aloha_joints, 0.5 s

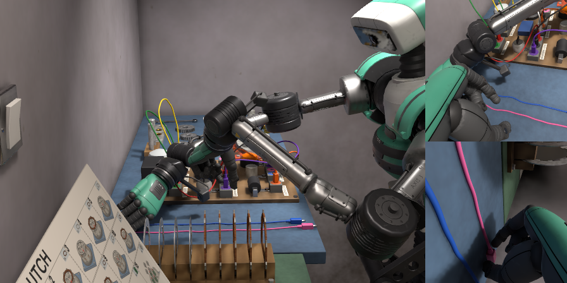R joints 89 1 -88 46 82 -24 -65, 733 127 6, 76 3 -64, -4 100 0, 11, tips 15 28 124, 15 65 125, 7 43 74, -10 40 66, -21 39 59. L joints 66 49 -33 99 97 -88 -3, 502 163 132, -29 -23 -93, -64 77 1, 17, tips 15 -25 124, 15 -69 125, 6 -44 74, -10 -40 66, -22 -39 60. Torso joints 191. Base. Camera 514 1379 591, 1 -96 -29, -100 -1 -2
[1.155, 0.861, -0.579, 1.728, 1.700, -1.528, -0.049, 0.17, 0.015, -0.025, 0.124, 0.015, -0.069, 0.125, 0.006, -0.044, 0.074, -0.010, -0.040, 0.066, -0.022, -0.039, 0.060, 1.553, 0.016, -1.537, 0.810, 1.430, -0.416, -1.137, 0.11, 0.015, 0.028, 0.124, 0.015, 0.065, 0.125, 0.007, 0.043, 0.074, -0.010, 0.040, 0.066, -0.021, 0.039, 0.059, 0.191, 0.000, 0.000, 0.000]

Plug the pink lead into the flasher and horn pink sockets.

[1.156, 0.860, -0.580, 1.727, 1.699, -1.529, -0.049, 0.18, 0.016, -0.025, 0.124, 0.015, -0.069, 0.125, 0.006, -0.043, 0.074, -0.010, -0.040, 0.066, -0.021, -0.039, 0.060, 1.549, 0.015, -1.536, 0.807, 1.432, -0.415, -1.142, 0.00, 0.016, 0.042, 0.120, 0.017, 0.051, 0.121, 0.007, 0.043, 0.071, -0.010, 0.040, 0.063, -0.021, 0.039, 0.057, 0.191, 0.000, 0.000, 0.000]
